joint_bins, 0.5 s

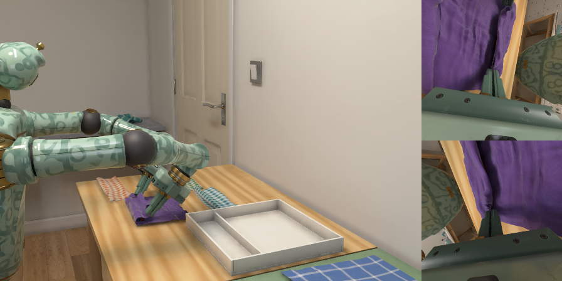R joints 112 11 -115 60 -82 120 -85, 518 -81 34, -64 10 -76, 76 -4 -65, 2. L joints 105 26 -104 67 -72 107 -82, 529 96 34, -59 -47 -66, -76 3 65, 2. Torso joints 168. Base. Camera 190 -1307 521, 39 90 -21, 92 -40 -1

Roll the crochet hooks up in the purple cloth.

128 133 132 139 126 112 141 10 126 128 128 129 126 122 130 9 128 128 128 128
